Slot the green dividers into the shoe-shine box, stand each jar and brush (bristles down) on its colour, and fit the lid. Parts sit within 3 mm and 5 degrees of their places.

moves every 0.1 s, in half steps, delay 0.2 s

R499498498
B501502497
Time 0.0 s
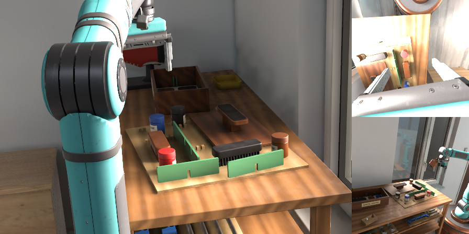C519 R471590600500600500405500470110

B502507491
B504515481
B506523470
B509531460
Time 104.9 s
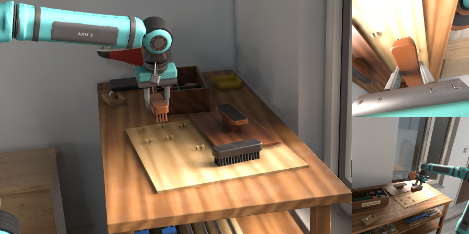C519 R474629665495595530402500482044

R500496660
R500498660503504501500
R500498660503504501500
R500500660
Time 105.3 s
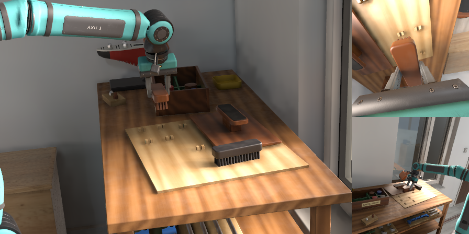C519 R475629689495595530401500484044

R499500658502504499500
R501498657502504499500
R501498657502504499500
R502498659502504499500
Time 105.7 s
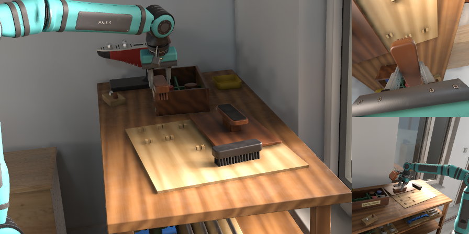C519 R476629712496595530401500486044

R500500660502504499500
R500500660502504499500
R499498658
R501498657502504499500
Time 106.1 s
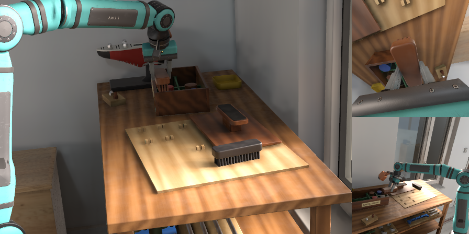C519 R477629736497595530401500488044

R501498657
R501498657503504501500
R501500657503504501500
R502500655
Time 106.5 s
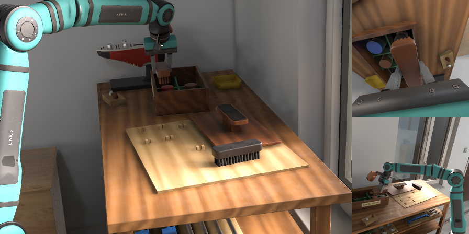C519 R477629760497595530400500490044

R501504648502504499500
R502508637
R501514611
R501518580
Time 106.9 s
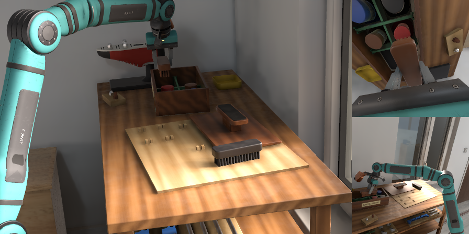C519 R478630783498595530400500492044

R500514545
hold
hold
R500498500
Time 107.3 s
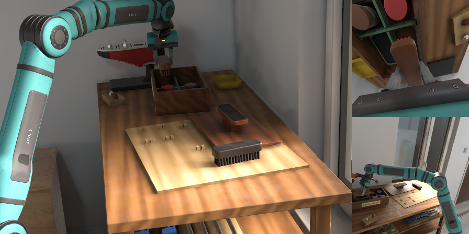C519 R478633794498595531400501492044

hold
hold
hold
hold
R500496496
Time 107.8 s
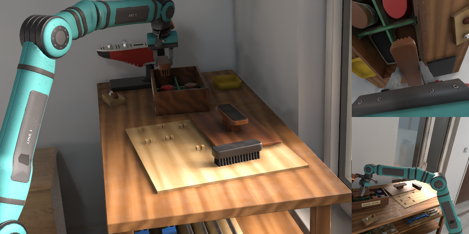C519 R479633794498595531400501492044

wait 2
R500516496
R500538496
R500560496
R501572497
R501574497
R501574497
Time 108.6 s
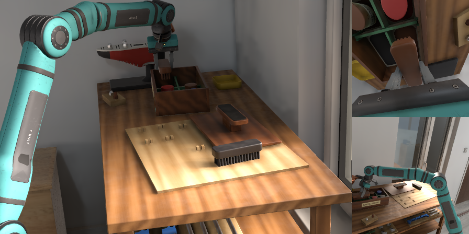C519 R479639794498595531400501492044

R500564496
R498552496
R498538496
R499524498
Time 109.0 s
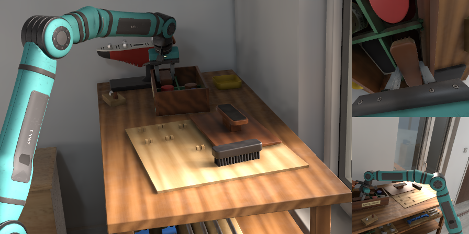C519 R479650794498595531400500492044

hold
R501504497
hold
hold
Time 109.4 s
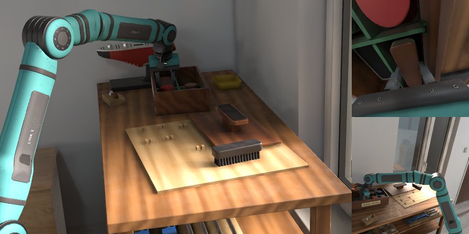C519 R479655794498595531400500492044

hold
R499496498
R499494498
R497492499
hold
R497496499
R499500498
hold
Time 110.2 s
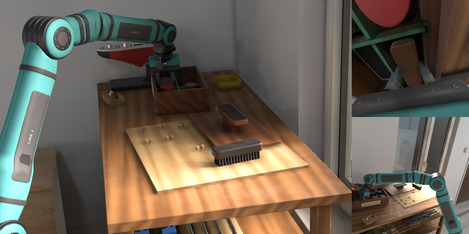C519 R479654794498595531400501493044

hold
hold
R499498498500500500510
R499498498500500500504
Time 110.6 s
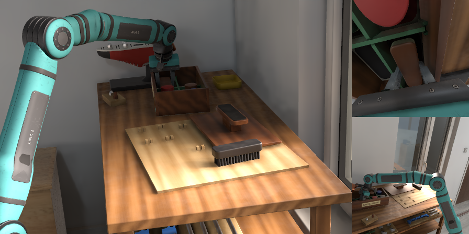C519 R478655794498595531400500493044

hold
hold
hold
hold
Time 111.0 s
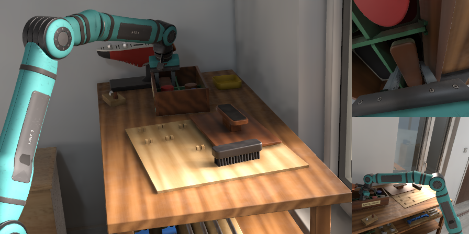C519 R478655794498595531400500493048

hold
R500474496
R500448496
R498414496
R501392493503502501500
R507396472503506501500
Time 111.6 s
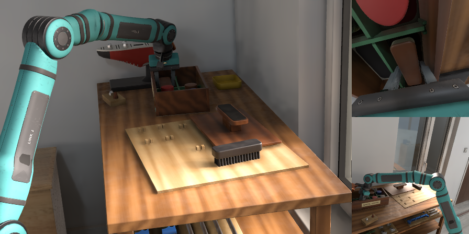C519 R478651794498595531400500493048

R517412443500510500500
R529438405500518500500
R538458377500526500500
R543476356500532500500
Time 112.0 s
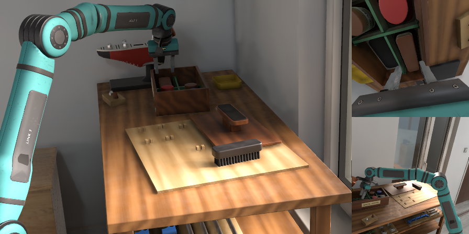C519 R480637790499595531400500496048

R548486347502534499500
R547492346502534499500
R548496343500534500500
R548498343500536500500
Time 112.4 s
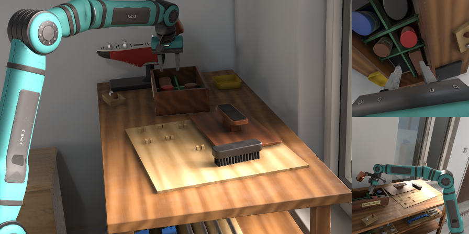C519 R486633769504595532401500511048

R548498343500536500500
R546498344499536498500
R546496344499534498500
R546498344499534498500
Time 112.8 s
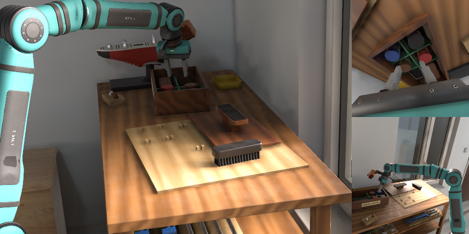C519 R493633746509595531404500530048

R548496343500534500500
R548498343500536500500
R548498343500536500500
R546498344499536498500
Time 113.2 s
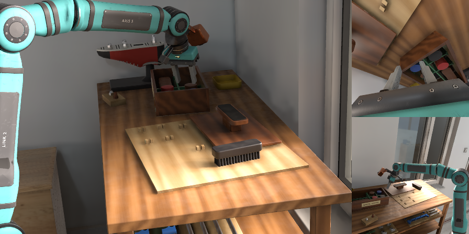C519 R500633722515594529411500546048

R547496346499536498500
R546496344499534498500
R546496344499534498500
R548498343499534498500
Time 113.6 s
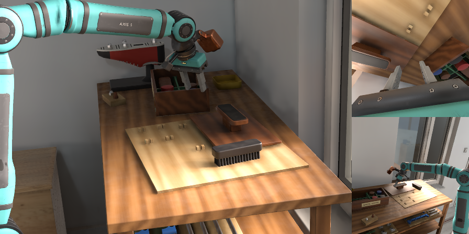C519 R507633699520594526422499562048

R548498343499536498500
R548498343499536498500
R546498344497536499500
R546498344497536499500
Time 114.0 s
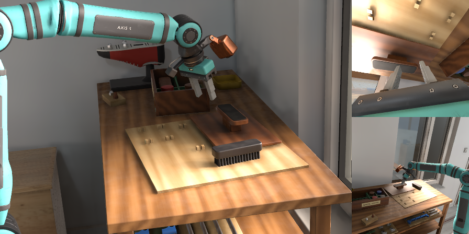C519 R514633675525594523434499575048

R546496344499534498500
R546498344499534498500
R546500344499534498500
R544506349499534498500
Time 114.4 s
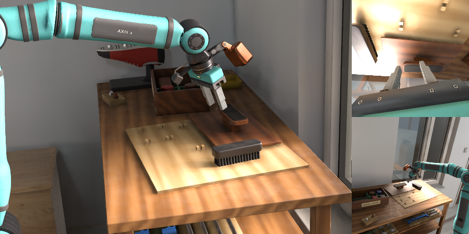C519 R521633652529594518449500586048

R542512362499532498500
R531520391
R522524422498514501500
R512520456
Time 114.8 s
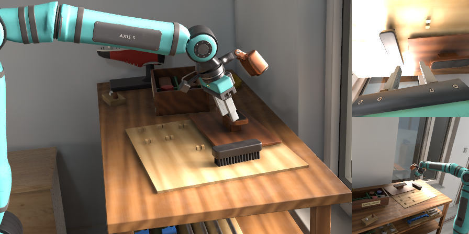C519 R527634629532594513464499593048

R505512478498504501500
hold
hold
hold
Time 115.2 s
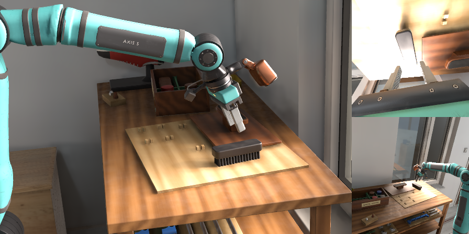C519 R529638622532594511469500595048

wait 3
R497498504
hold
R495498504
hold
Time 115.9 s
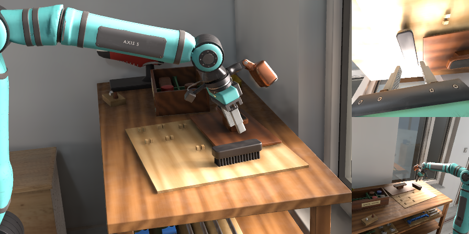C519 R529638621532594511469500595048

hold
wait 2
R498516501500500500514
R498538501
R498560501
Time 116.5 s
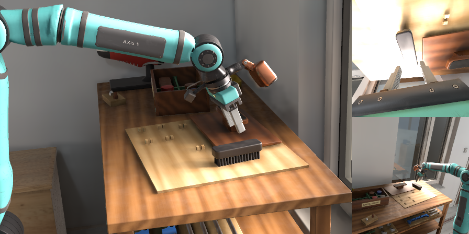C519 R529638622532594511469500595049

R498570501
R497566499499502498500
R497558499
R497544499
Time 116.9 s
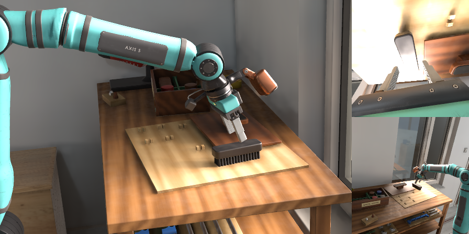C519 R529647622532594511469500595062

R498532501500500500500
R498518501
hold
hold
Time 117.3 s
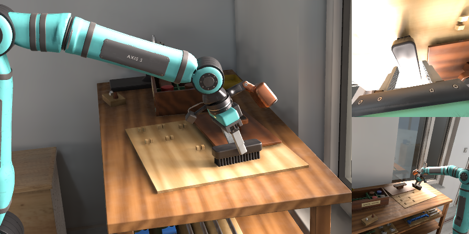C519 R529654622532594510470500595062

hold
hold
R498498501500500500473
hold
hold
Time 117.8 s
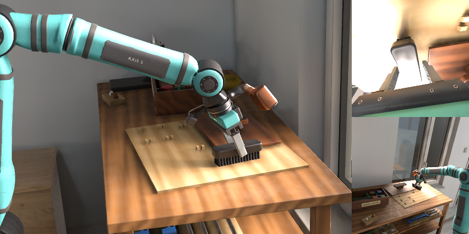C519 R529655622532594510469500595062

hold
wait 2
R497474499
R497450499
R497410499
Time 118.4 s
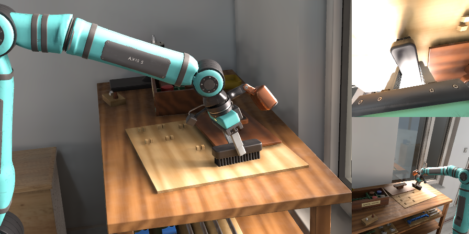C519 R529655622532594510470500595044

R495382504
R493378521500496500500
R489388546500490500500
R483414584500482500500
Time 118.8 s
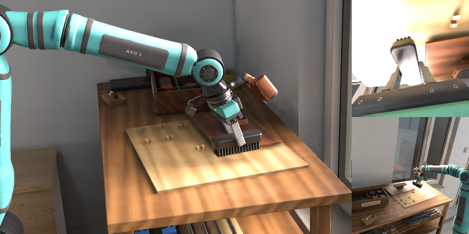C519 R529643622532594510469500595044

R477440618500474500500
R473464640502468499500
R470478653502466499500
R468488658502464499500
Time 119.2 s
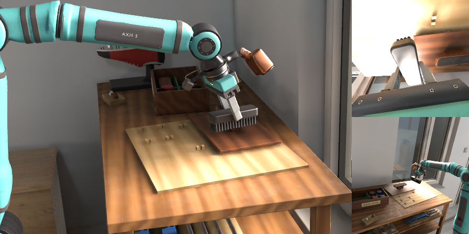C519 R527630634531594513461501592044

R469494660502464499500
R469498660502464499500
R469498660502464499500
R469498660501464502500
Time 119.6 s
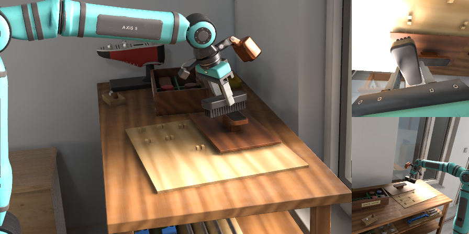C519 R523628657529594518445501583044

R467496661501464502500
R467498661501464502500
R469498660502464499500
R468498658502464499500
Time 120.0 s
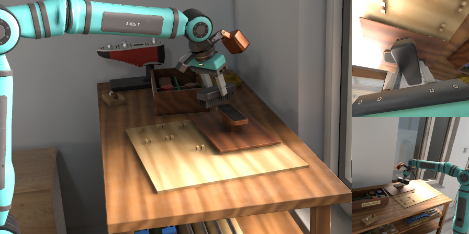C519 R520628681524594523430501572044

R468498658502466499500
R468498658503466501500
R469498660503464501500
R469498660503464501500
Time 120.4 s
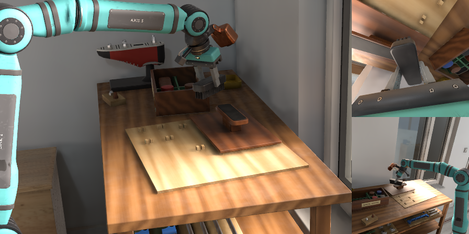C519 R516628705520594527418501558044

R469498660500464500500
R468498658500464500500
R468498658500464500500
R467498656503464501500
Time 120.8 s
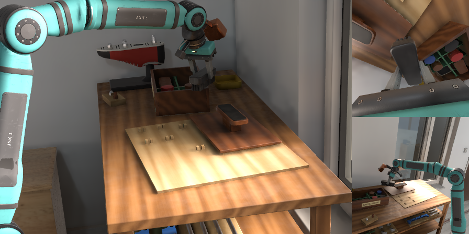C519 R512628729514594530409500542044

R467498656503464501500
R467498656503466501500
R469498655500464500500
R469500655500466500500
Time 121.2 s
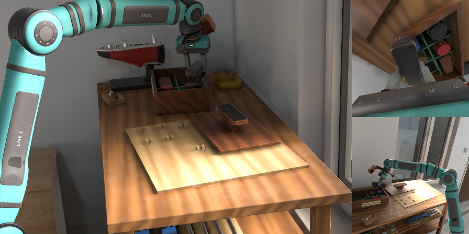C519 R507628753508594532403500524044

R469502655500466500500
R470504648503466501500
R472508638503470501500
R478514609503478501500
